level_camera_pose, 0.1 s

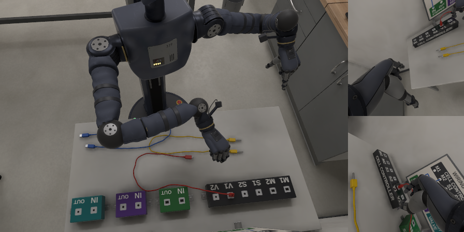R 184 837 222, 2 91 -42, 68 -32 -66, 14, tips 15 26 124, 15 67 126, 7 44 74, -10 40 66, -21 39 60. L 435 736 535, 0 100 0, -39 0 92, 72, tips 15 12 123, 15 -106 124, 6 -44 74, -10 -40 66, -21 -39 60. Base. Camera 985, 1 90 43, 100 -1 0
R546709306502591458568468434014t500500500i500500500m500500500r500500500l500500500 L609684384500600500461500592072t500500500i500500500m500500500r500500500l500500500 B500500500

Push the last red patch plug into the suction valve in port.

R540710307508594466559468426014m499500499l501500499 Ll499500500
